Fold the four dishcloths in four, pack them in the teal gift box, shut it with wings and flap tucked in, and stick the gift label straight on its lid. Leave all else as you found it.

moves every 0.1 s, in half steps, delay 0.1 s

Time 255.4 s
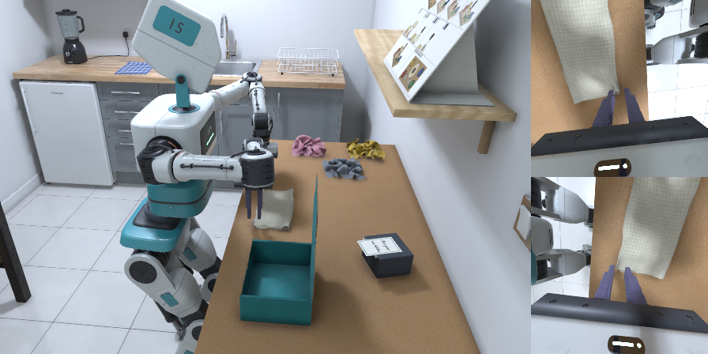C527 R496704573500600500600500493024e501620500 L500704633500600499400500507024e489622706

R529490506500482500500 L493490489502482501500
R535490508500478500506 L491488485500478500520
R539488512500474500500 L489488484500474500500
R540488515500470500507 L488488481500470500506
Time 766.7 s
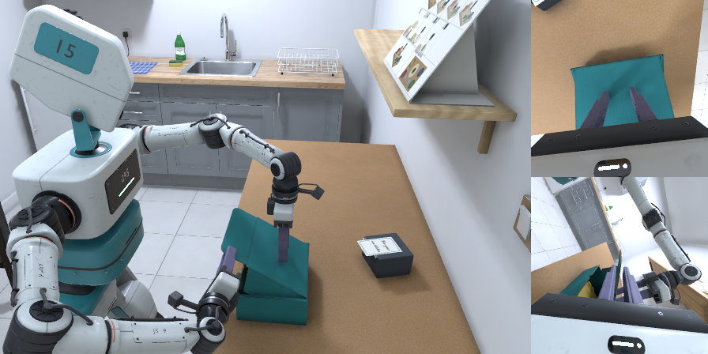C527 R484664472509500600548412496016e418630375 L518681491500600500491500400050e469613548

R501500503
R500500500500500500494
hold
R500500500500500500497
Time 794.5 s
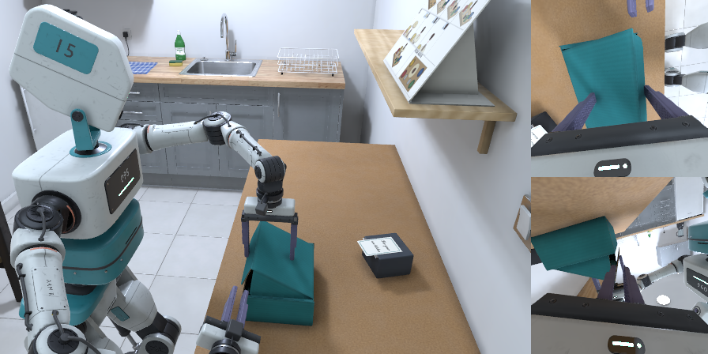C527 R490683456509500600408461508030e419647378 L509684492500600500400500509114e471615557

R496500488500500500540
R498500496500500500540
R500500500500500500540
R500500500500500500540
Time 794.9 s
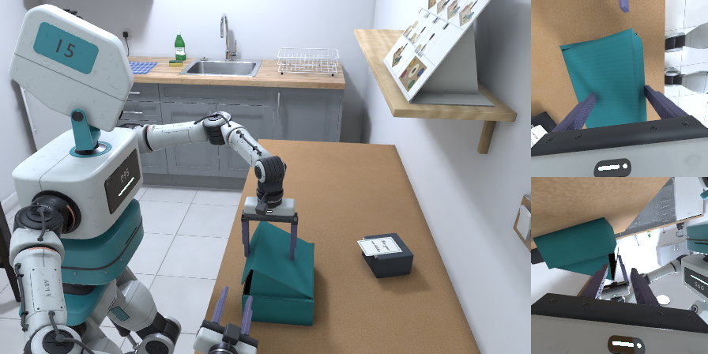C527 R489683454509500600408461509056e418647377 L509684492500600500400500509114e471615557

R500500500500500500538
hold
hold
hold
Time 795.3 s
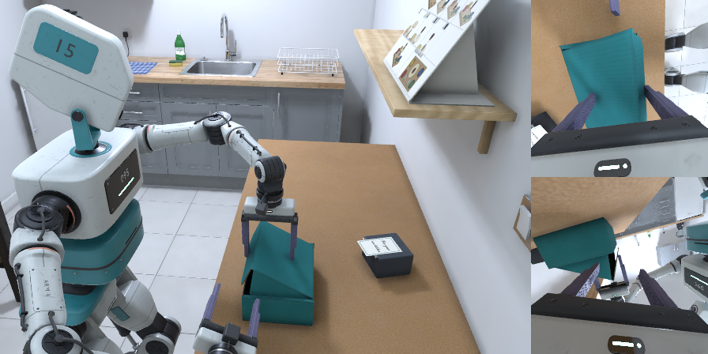C527 R489683454509500600408461509096e418647377 L509684492500600500400500509114e471615557

hold
hold
L503502499500500500495
hold
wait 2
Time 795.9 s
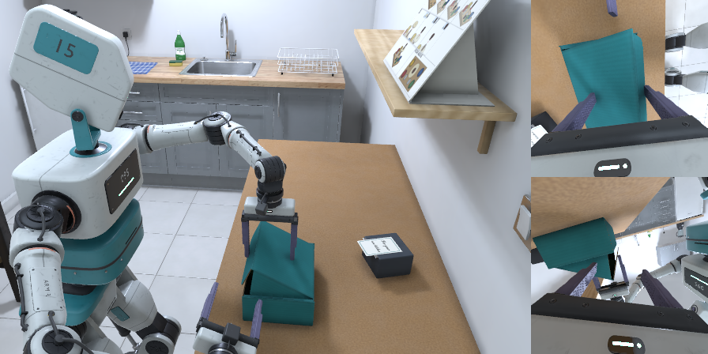C527 R489683454509500600408461509105e418647377 L509684492500600500400500509114e471615557

hold
hold
L500502500500500500495
hold
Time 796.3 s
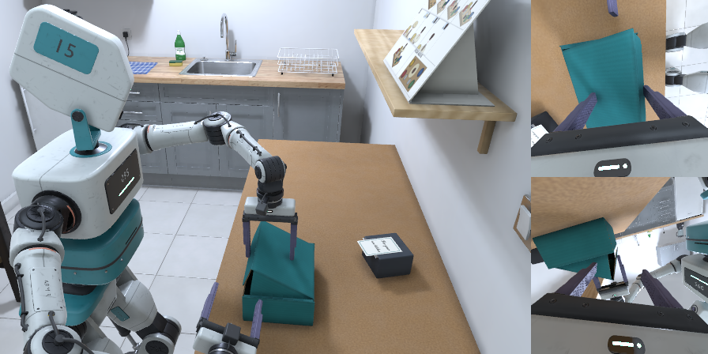C527 R489683454509500600408461509105e418647377 L509684492501600500400501509110e471615557

L503504499500500500495
hold
L506504499500500500500
L506504499499500497500
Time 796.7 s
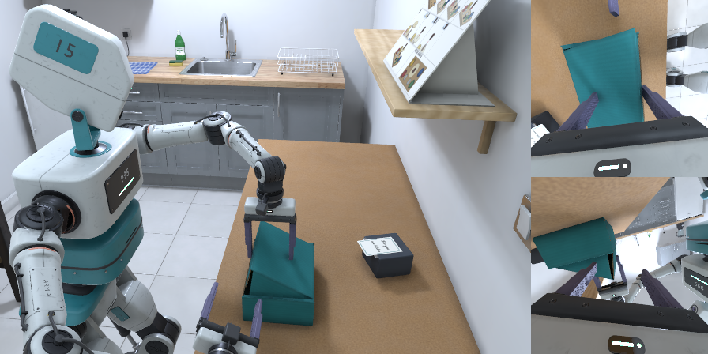C527 R489683454509500600408461509105e418647377 L510684492502600500400502509102e471615557

L506504499
hold
hold
hold
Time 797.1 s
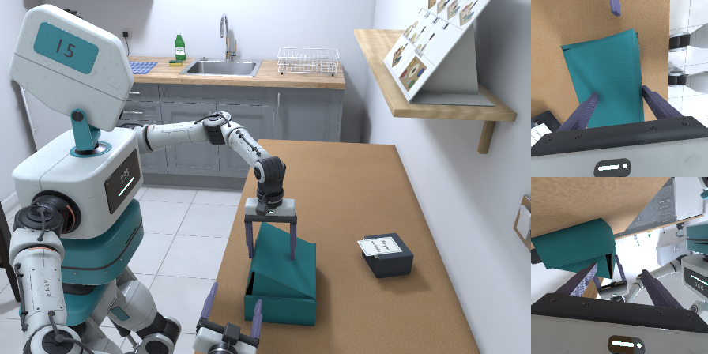C527 R489683454509500600408461509105e418647377 L510684492503600500400503509102e471615557

hold
L500502500500500500494
hold
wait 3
L500502500
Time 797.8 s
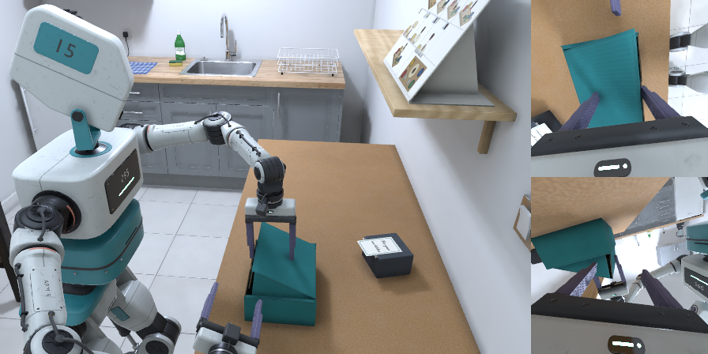C527 R489683454509500600408461509105e418647377 L511684492504600500400504509098e471615558

L500502500501500503495
hold
L503504499500500500500
hold
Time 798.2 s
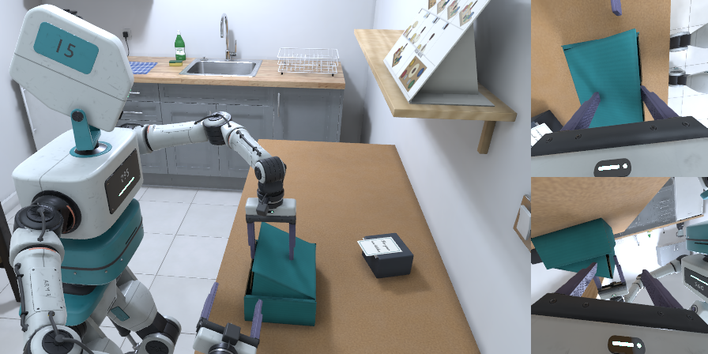C527 R489683454509500600408461509105e418647377 L511684492503600500400503509094e471615557

L506502499
hold
hold
hold
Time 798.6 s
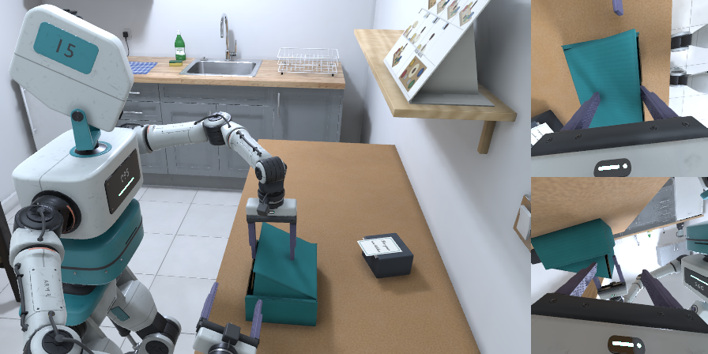C527 R489683454509500600408461509105e418647377 L511684492504600500400504509093e471615557

L500506500499500497500
L500510500499500494500
L500514500499500490500
L499516502500500488500
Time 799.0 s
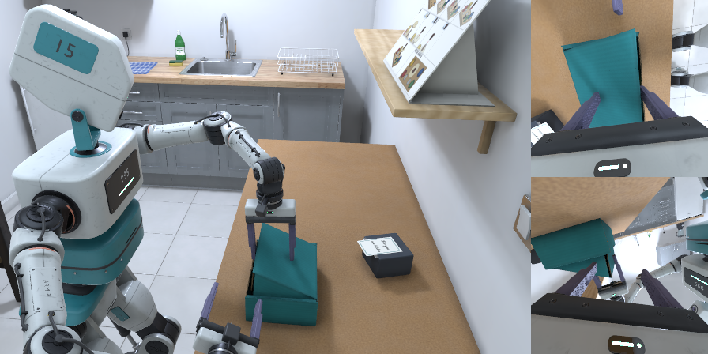C527 R489683454509500600408461509105e418647377 L511685492506600499401506509093e471615558

L499516502500500488500e498490515
Re504494500 L499516502500500488500
L497514501498500492500
L499510502499500494500
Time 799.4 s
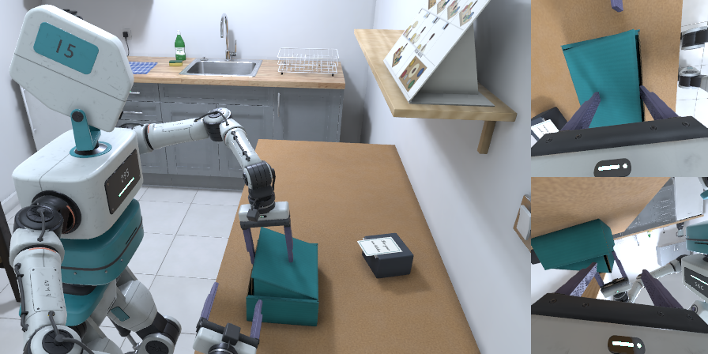C527 R489683454509500600408461509105e418646377 L511688492516599499402516509094e471613561

L500506500
hold
hold
L494504501500500500510
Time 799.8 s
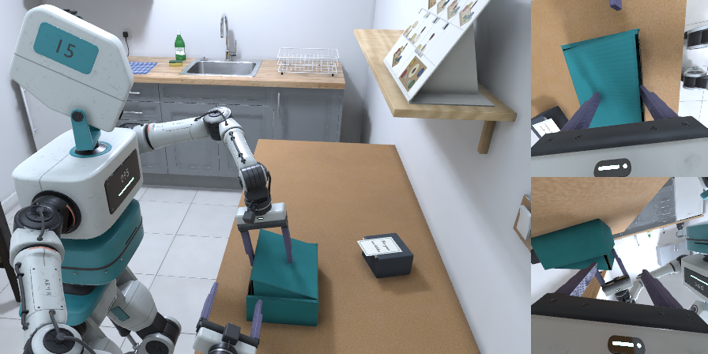C527 R489683454509500600408461509105e418646377 L511689492519598498402519508094e471613563

L489504503500500500523
L485504502501500503500
L485504502500500504534
L486502501500500504500
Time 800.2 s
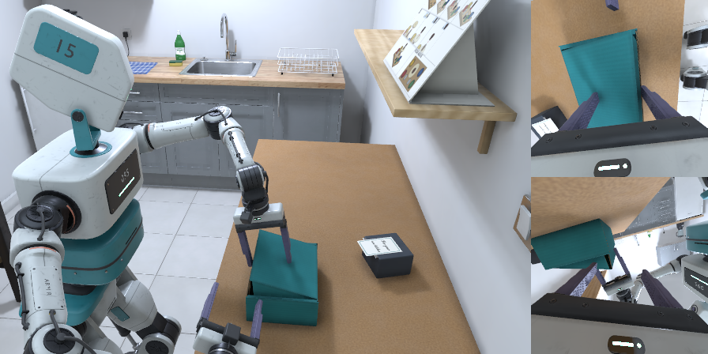C527 R489683454509500600408461509105e418646377 L509689492519598499402519508110e471613563

L487500499
L491500499
hold
L497502501501500503500
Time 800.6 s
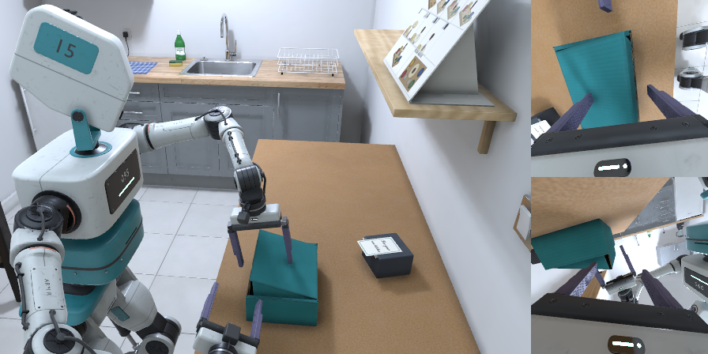C527 R489683454509500600408461509105e418646377 L506690493517598498402517508128e471613564

L494504501501500506500
L490508501501500510500
L487512502502500513500
L486514501502500513500
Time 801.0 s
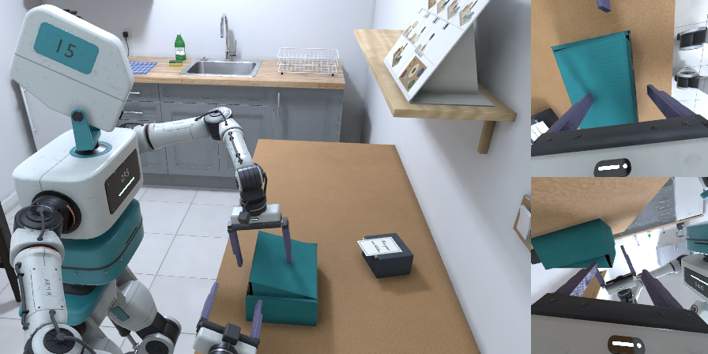C527 R489683454509500600408461509105e418646377 L505690493514599499401514508128e471614564

L486512501502500513500
L486512501502502513500
L487510502502502513500
L490510501501500510500
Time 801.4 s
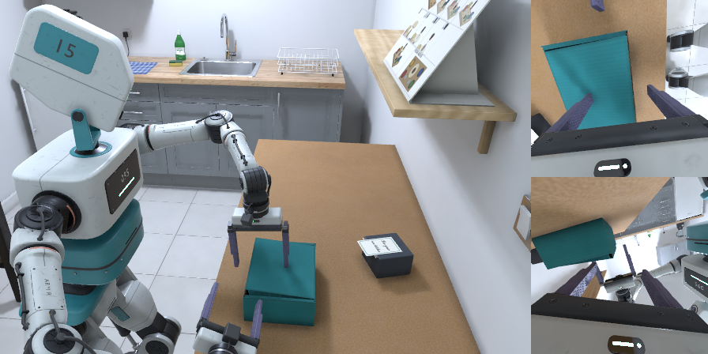C527 R489683454509500600408461509105e418646377 L503692493506600500401506509128e471616562

L490508501501500510500
hold
L497504501
hold
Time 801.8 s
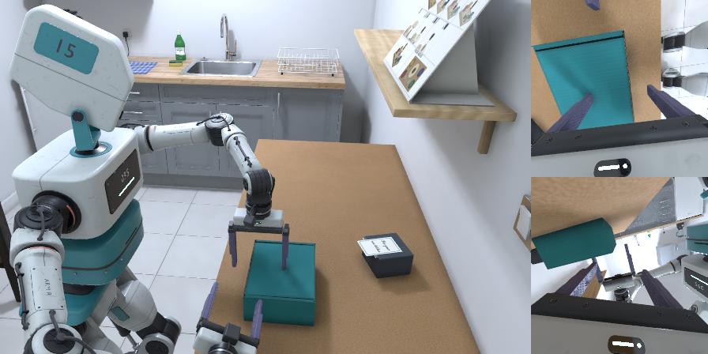C527 R489683454509500600408461509105e418646377 L502693493501600500400501509128e472618562

hold
L499498502
L499490502
L502482501
L502478501
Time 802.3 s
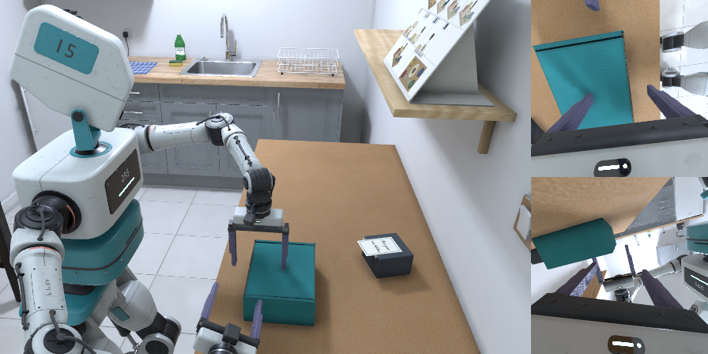C527 R489683454509500600408461509105e418646377 L501692493500600500400500509128e471617562

L502482501
L503486502
hold
hold
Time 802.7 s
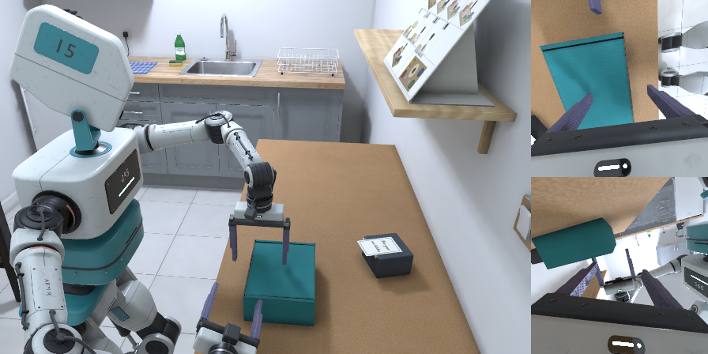C527 R489683454509500600408461509105e418646377 L502688493500600500400500509128e471616562

hold
L510488506500500493487e498484508
L523476512498502485475e496474518
L535468519496504479500
